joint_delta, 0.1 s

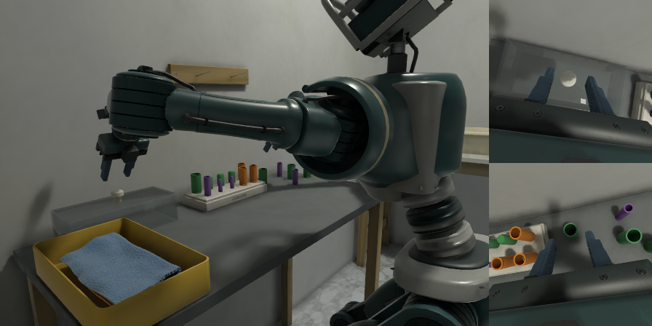R joints 90 53 -83 108 -116 77 56, 559 -228 151, 57 0 -82, 2 -100 1, 47. L joints 113 65 -113 96 -100 58 36, 581 376 157, 57 1 -82, 1 -100 0, 50. Torso joints 289. Base. Camera -237 741 345, 68 -70 -20, -72 -69 -2

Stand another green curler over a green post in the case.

R490486496476491486494500 B500500500
